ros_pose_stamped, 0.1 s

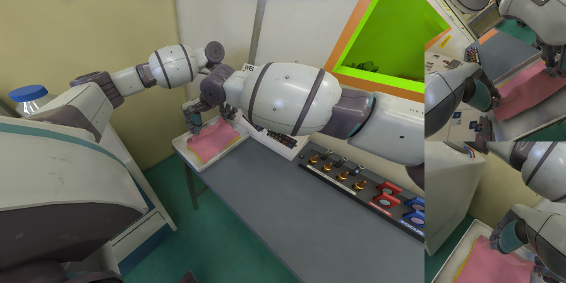R 470 449 101, 0 1 -100, 2 100 1, 0, tips 21 46 154, 30 63 155, 5 60 155. L 645 442 99, 0 1 -100, 1 100 1, 0, tips 21 -46 154, 30 -64 155, 5 -63 156. Base. Head 48 45. Camera 219 60 486, 47 53 -71, 74 -67 0
right_pose: {position: {x: 0.4698, y: 0.4486, z: 0.1006}, orientation: {x: 0.008, y: 1.000, z: 0.003, w: 0.002}}
right_gripper: {position: 0.0000}
right_thumb: {thumb_x: 0.0210, thumb_y: 0.0462, thumb_z: 0.1541}
right_index: {index_x: 0.0305, index_y: 0.0630, index_z: 0.1551}
right_middle: {middle_x: 0.0054, middle_y: 0.0601, middle_z: 0.1546}
left_pose: {position: {x: 0.6450, y: 0.4423, z: 0.0988}, orientation: {x: -0.004, y: -1.000, z: -0.004, w: 0.000}}
left_gripper: {position: 0.0000}
left_thumb: {thumb_x: 0.0206, thumb_y: -0.0463, thumb_z: 0.1544}
left_index: {index_x: 0.0304, index_y: -0.0642, index_z: 0.1554}
left_middle: {middle_x: 0.0054, middle_y: -0.0629, middle_z: 0.1555}
base: {forward: 0.0000, left: 0.0000, turn_left: 0.000}
head: {pan: 0.839, tilt: 0.785}

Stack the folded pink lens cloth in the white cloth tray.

right_pose: {position: {x: 0.4697, y: 0.4332, z: 0.0954}, orientation: {x: 0.006, y: 1.000, z: 0.002, w: 0.002}}
right_thumb: {thumb_x: 0.0221, thumb_y: 0.0569, thumb_z: 0.1511}
right_index: {index_x: 0.0296, index_y: 0.0546, index_z: 0.1525}
right_middle: {middle_x: 0.0058, middle_y: 0.0583, middle_z: 0.1540}
left_pose: {position: {x: 0.6469, y: 0.4285, z: 0.0932}, orientation: {x: 0.000, y: -1.000, z: -0.004, w: 0.000}}
left_thumb: {thumb_x: 0.0225, thumb_y: -0.0605, thumb_z: 0.1504}
left_index: {index_x: 0.0294, index_y: -0.0537, index_z: 0.1519}
left_middle: {middle_x: 0.0060, middle_y: -0.0585, middle_z: 0.1532}
base: {forward: 0.0000, left: -0.0001, turn_left: 0.000}
